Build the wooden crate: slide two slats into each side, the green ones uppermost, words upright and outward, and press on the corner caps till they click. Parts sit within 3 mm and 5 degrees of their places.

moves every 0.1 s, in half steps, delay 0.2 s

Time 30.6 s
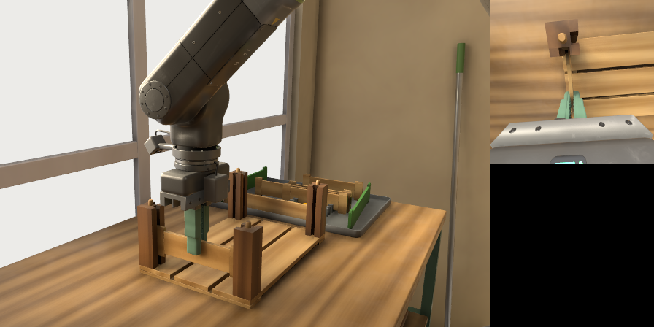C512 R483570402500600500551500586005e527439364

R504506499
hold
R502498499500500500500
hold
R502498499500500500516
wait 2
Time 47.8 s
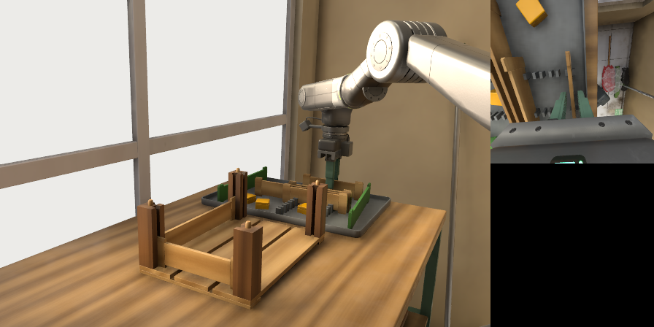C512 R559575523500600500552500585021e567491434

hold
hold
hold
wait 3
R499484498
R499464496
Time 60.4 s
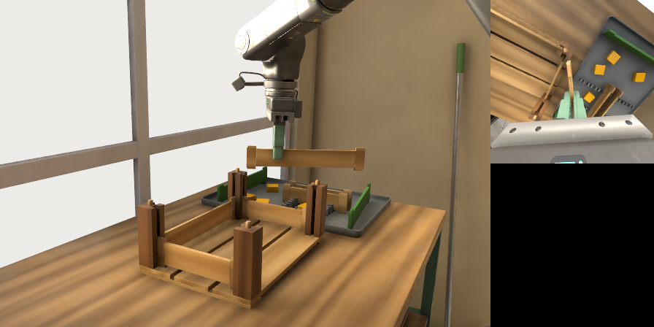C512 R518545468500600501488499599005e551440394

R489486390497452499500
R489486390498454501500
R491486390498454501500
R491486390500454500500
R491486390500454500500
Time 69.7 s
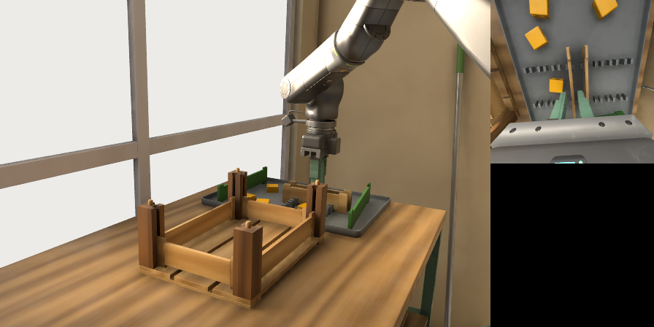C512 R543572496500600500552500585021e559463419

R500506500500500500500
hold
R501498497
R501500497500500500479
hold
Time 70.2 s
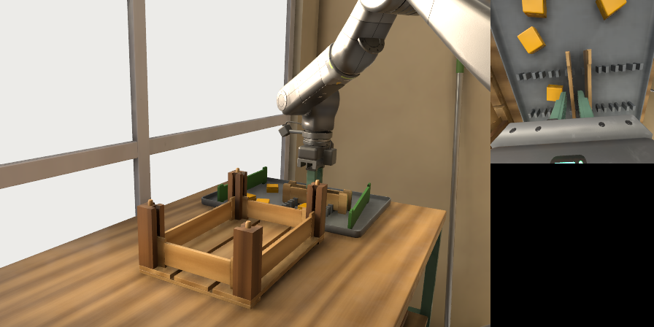C512 R543575496500600500552500585021e558465420

hold
hold
hold
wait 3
R501484497
R501468497
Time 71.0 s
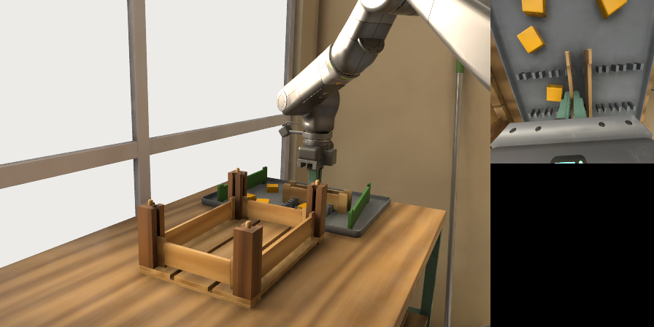C512 R543575496500600500552500585005e558465420

R499444496
R498428492
R488410483
R481406466
R469418447
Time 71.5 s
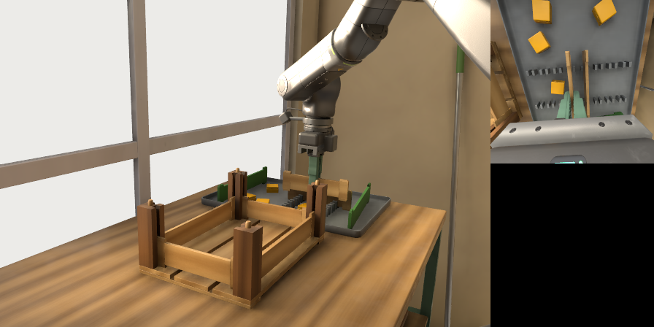C512 R542562495500600500552500585005e559456415

R457436429
R447458418
R443474411500498500500
R442486409
R444490408
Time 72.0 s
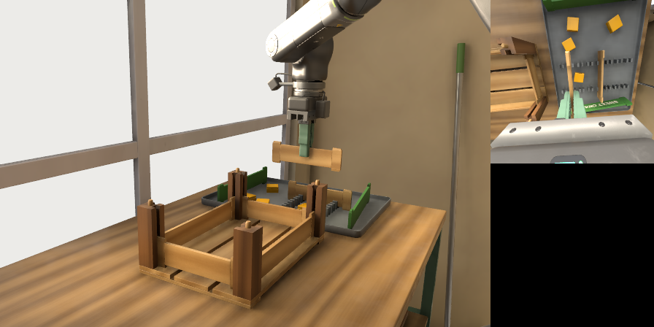C512 R532545479500600501552499586005e556441399

R444492408
R442492407
R442490407
R444490408
R444490408498498501500
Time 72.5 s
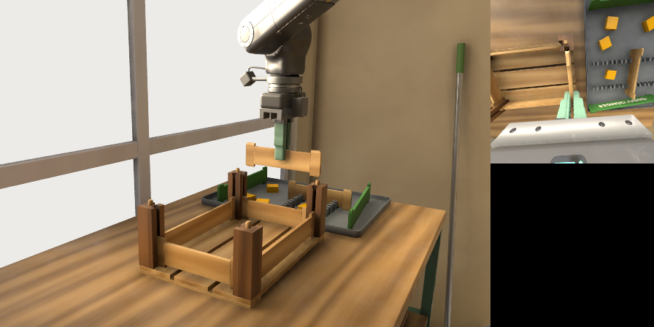C512 R516543454500600501551499586005e551432384

R444490408
R444492408
R444490408
R444492408
R444490408
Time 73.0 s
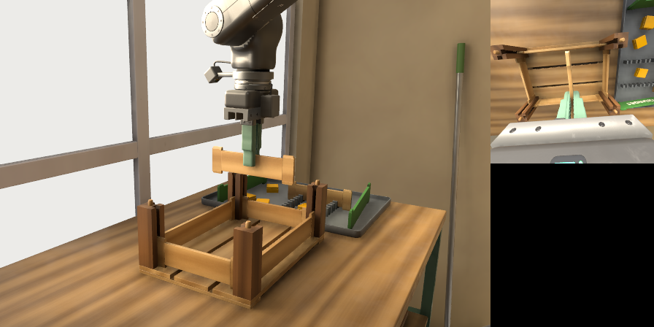C512 R499541427500600501551499586005e547427370

R446492412
R450494419
R460502433
R472510450
R485516471
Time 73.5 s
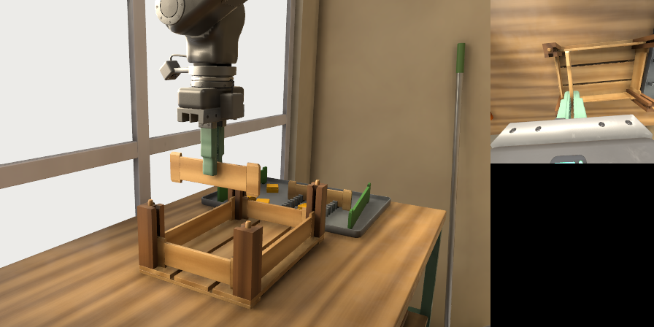C512 R485539407500600501551499586005e542426358

R494516487
R501510496
hold
hold
hold
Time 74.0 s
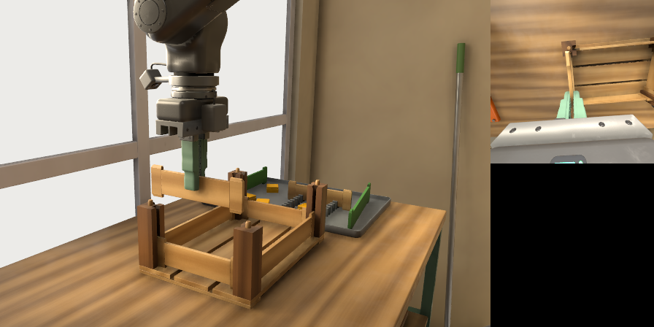C512 R482543401500600500551500586005e540427357

hold
hold
R503498501
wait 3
R504506499496500495500
R506514498495500491500
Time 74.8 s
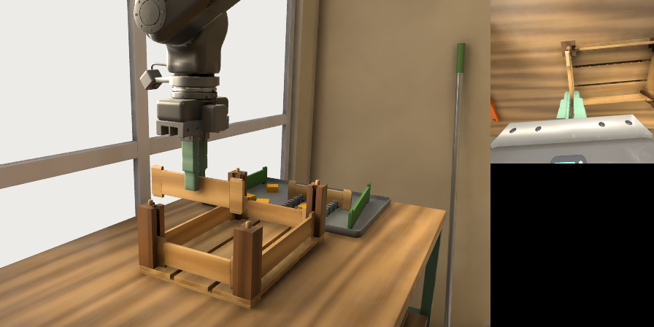C512 R482543402500600500551500586005e540427357

R504520499496500493500
R502520499
R501514502
R499506503
R501506502504500505500
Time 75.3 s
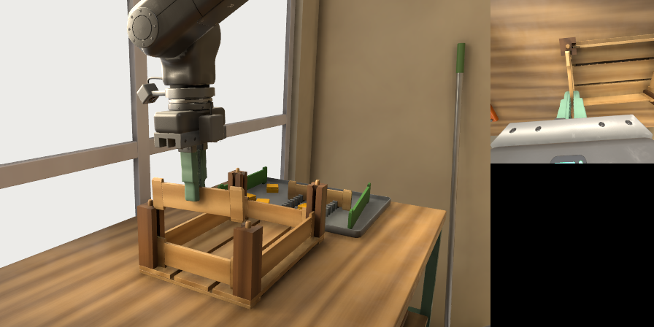C512 R482548402505600497551500586005e536430360

R502512499505500511500
R503518497505500509500
R504526499
R504538499
R504544499
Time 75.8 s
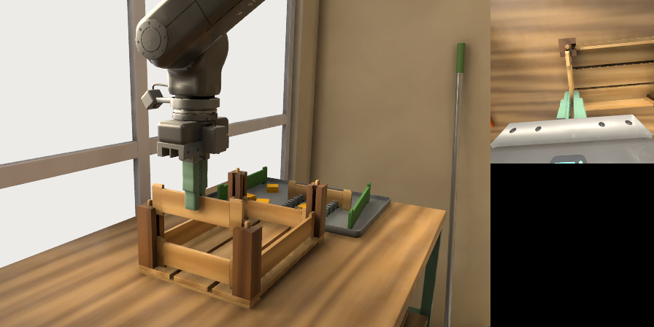C512 R482552402500600500551500586005e536430360

R502534499
R502520499
R502508499
hold
hold
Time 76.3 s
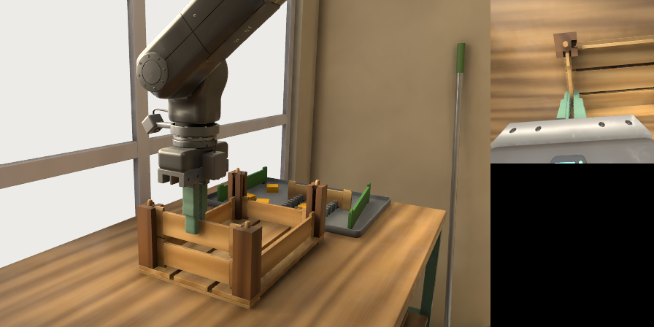C512 R482560402500600500551500586005e532434361

R504498499500498500516
hold
hold
hold
R502498499
hold
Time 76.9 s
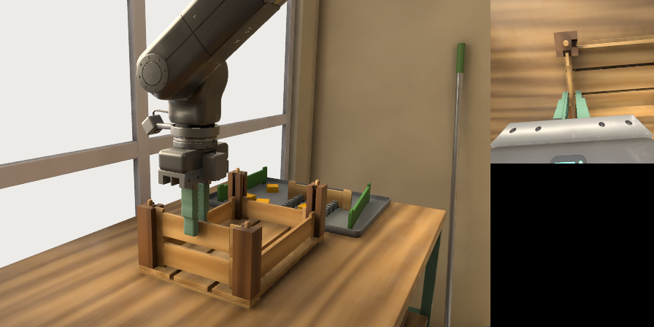C512 R482560402500600500550500587021e532434361

R502496499
R502484499
R502468499
R505440503
R512418511
R524420530
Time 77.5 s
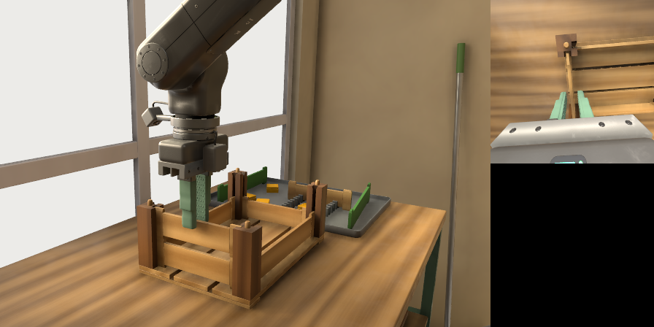C512 R482553402500600500550500587021e535431360

R539440551500502500500
R553470569
R561494584
R565508589
R565512589
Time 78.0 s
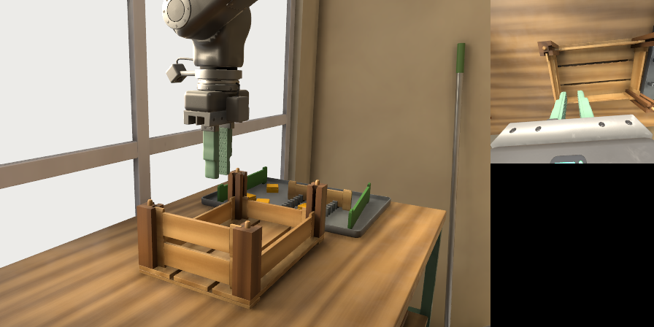C512 R493541417499600500551500586021e545426365

R567514588
R567512588
R565512587
R565512587
R565512589
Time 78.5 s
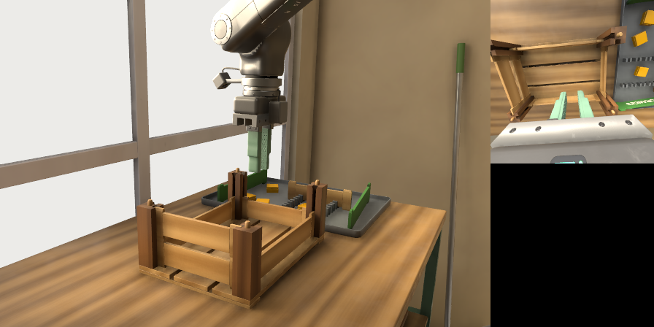C512 R510545441500600500550501586021e550430379

R565512589
R566512586500502500500
R566512586
R565512587
R565512587
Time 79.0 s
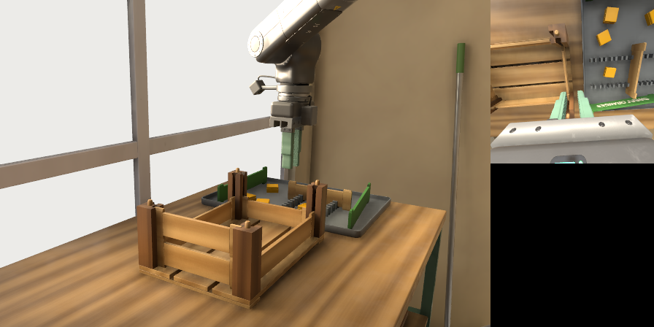C512 R528548465499600499551501586021e555437394

R565512587
R565512587
R561512584
R558512578
R547518563502502499500
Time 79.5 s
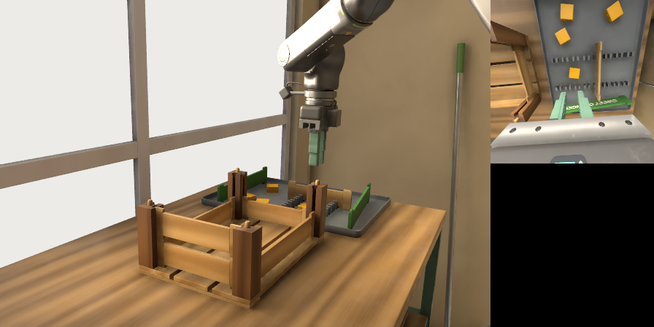C512 R544552489499600499551501586021e562448410

R533524546
R518522526
R509518510
hold
R499502498
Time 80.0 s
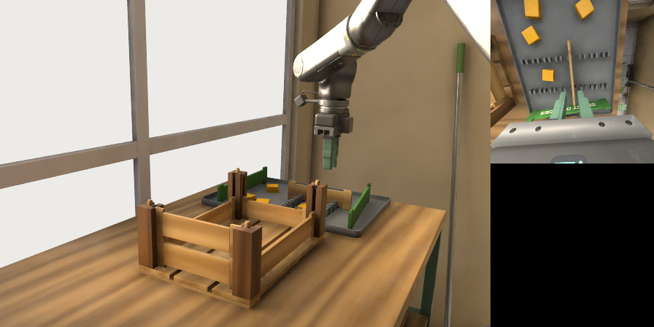C512 R552557500500600500552500585021e565457418

hold
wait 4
R499500496
hold
hold
hold
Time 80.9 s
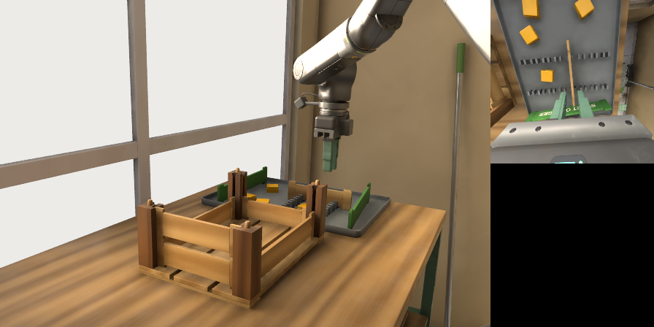C512 R552558500500600500552500585021e565458418

R496508501
R491522505
R484542509
R480554510
R481558508
R487548506
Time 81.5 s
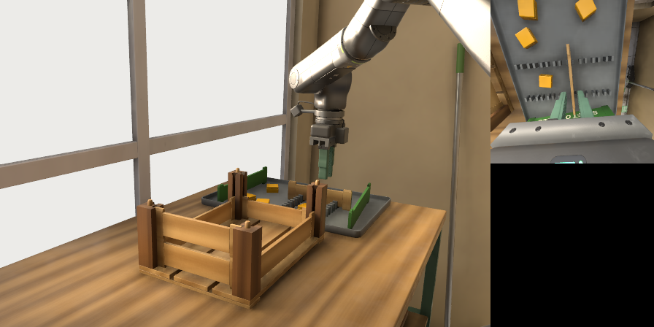C512 R549566502500600500552500585021e562464421

R493532504
R498520501
R499508498
hold
R499498498
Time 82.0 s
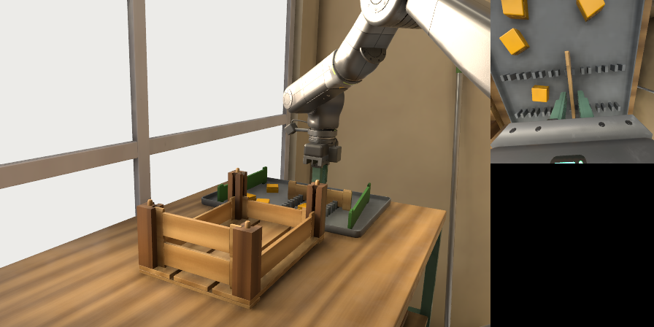C512 R547575503500600500552500585021e560470423

R499498498500500500479
hold
hold
hold
hold
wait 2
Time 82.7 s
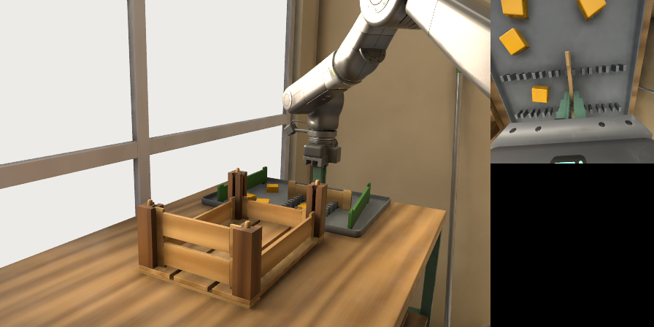C512 R547575503500600500552500585005e560470423

hold
R502486499
R501470497
R499448496
R496432493
R488418481
R476414463
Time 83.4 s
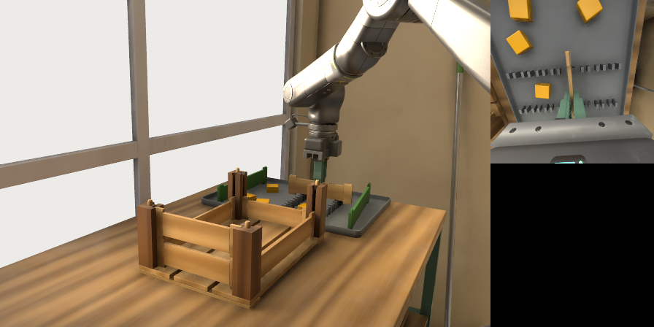C512 R547565503500600500552500585005e561465421

R461426443499498498500
R453444429
R446458420
R444466419
R443470417
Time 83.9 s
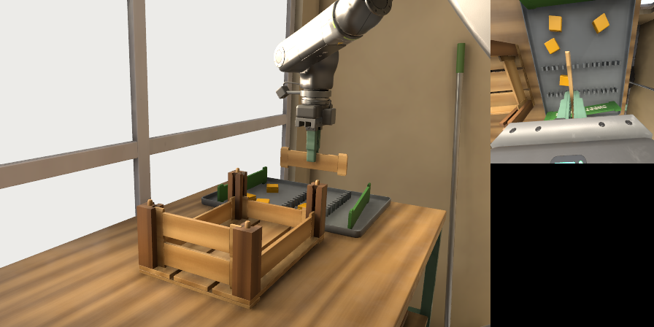C512 R538549490501600500551500586005e558448407

R443472417
R446472420500498500500
R450476427
R458488440
R469500453
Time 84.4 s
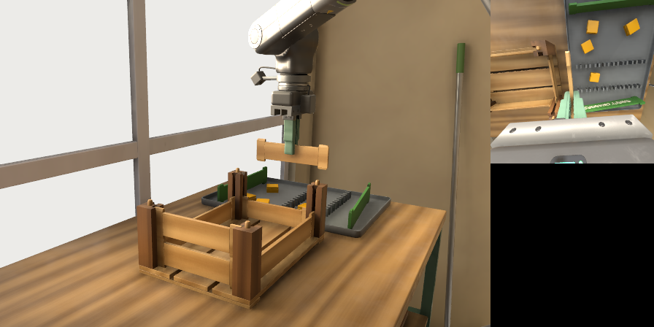C512 R522542468501600500551499586005e553437392

R483510472
R494512487
hold
R502502499
R502498499
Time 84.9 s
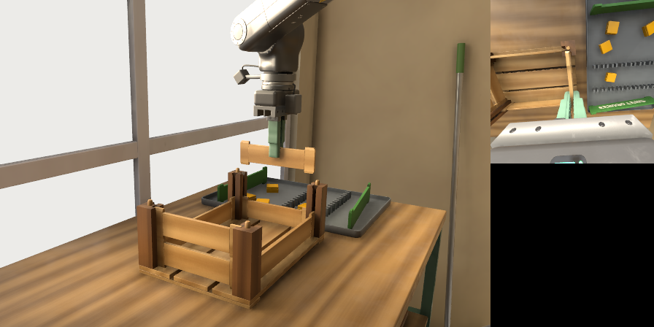C512 R516543460501600500551500586005e551436389

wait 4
R504498499
hold
hold
hold
R502506499497500497500
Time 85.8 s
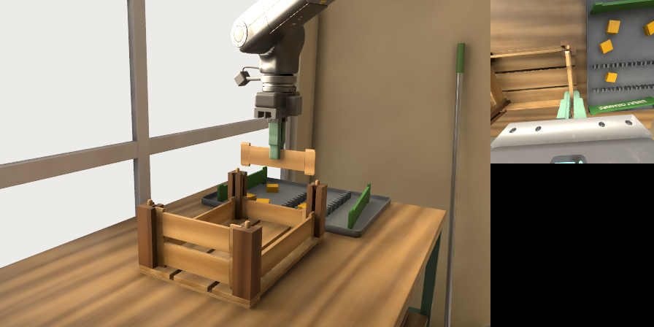C512 R517543460501600500551500586005e551436389

R501514497495500491500
R501520497496500493500
R499520498
R498512501
R496506501
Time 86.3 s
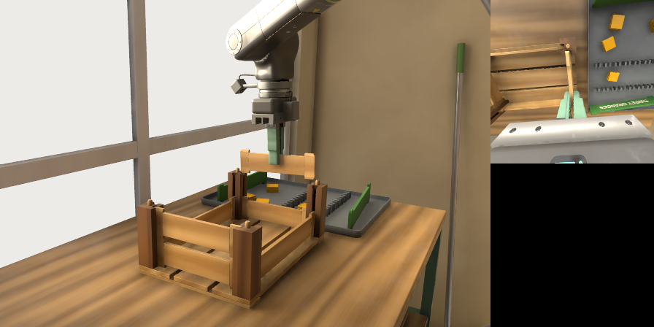C512 R516547460505600497551500586005e549439391

R498508501504500505500
R502512499505500511500
R504518499505500509500
R504526499
R503538497
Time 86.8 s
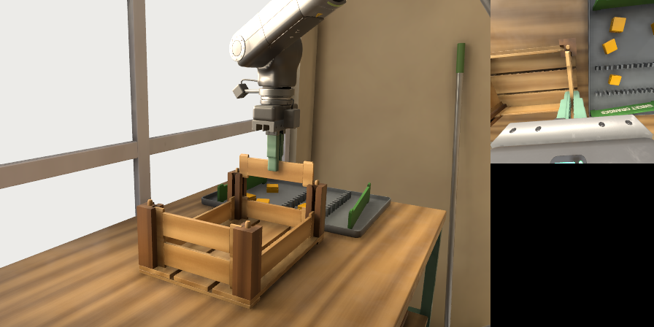C512 R516551460500600500551500586005e549439392

R501544497
R501536497
R501522497
hold
R502500499
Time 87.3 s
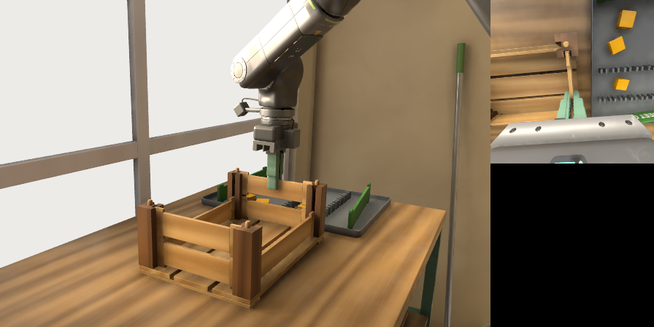C512 R516560460500600500550500586005e547443395

hold
hold
R501500497500500500516
hold
hold
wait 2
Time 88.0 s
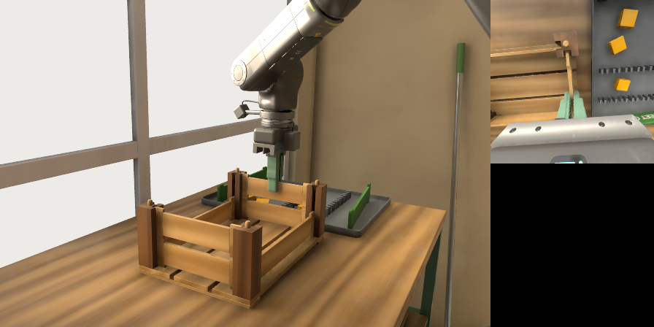C512 R516560460500600500550500586005e547443395

hold
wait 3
R502498499
R502494499
R502484499
R500468500
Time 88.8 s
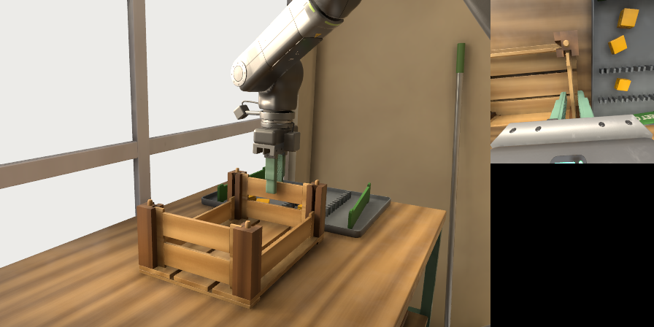C512 R516560460500600500550500586021e547443395

R501444502501502502500
R499424504501506502500
R491424513503516503500
R484440524504526505500
R476468539507536508500
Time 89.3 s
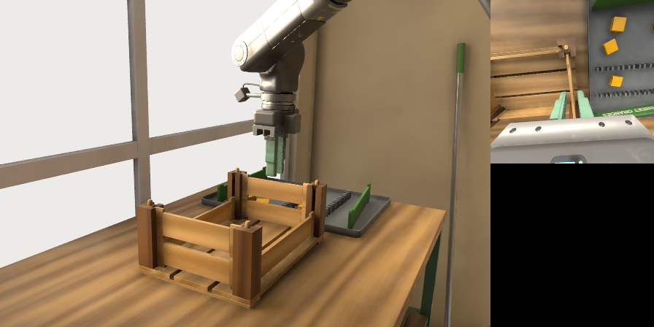C512 R516547461499600501553500585021e550437390

R471492549509544510500
R468508554511550509500
R468512554514552510500
R468516554513552509500
R471514555515552508500
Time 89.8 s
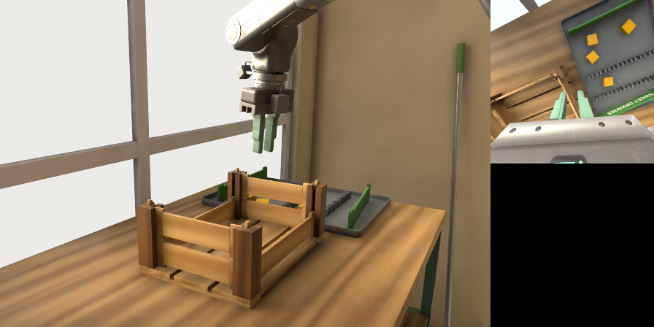C512 R508543473493599510581500558021e548441394

R471516555514552506500
R473514554516552505500
R473514554516552504500
R473514554517552501500
R475514554516552499500
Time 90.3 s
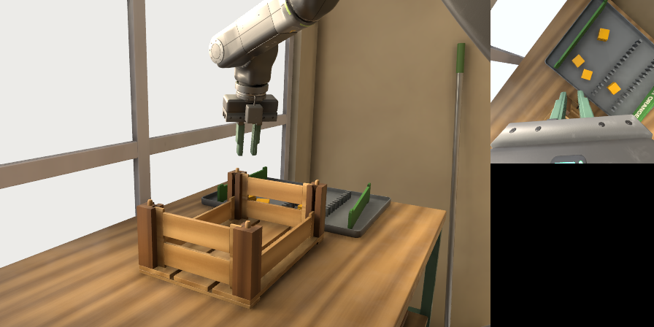C512 R500547488497597526599500513021e541452400

R476514551516552499500
R478514551516550497500
R479516546513546496500
R482520537511538496500
R488524529510528497500
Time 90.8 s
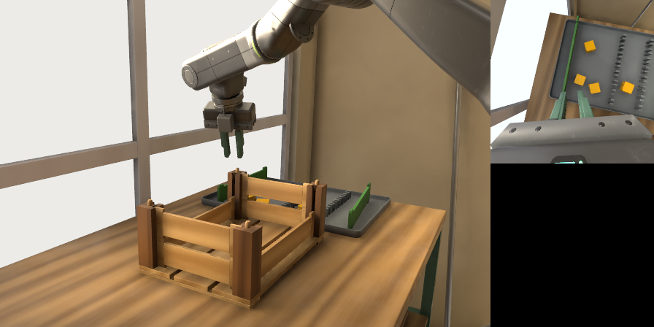C512 R493551502514592537594499467021e530473406

R495522516506516498500
R500518506502508499500
R502508499
hold
hold
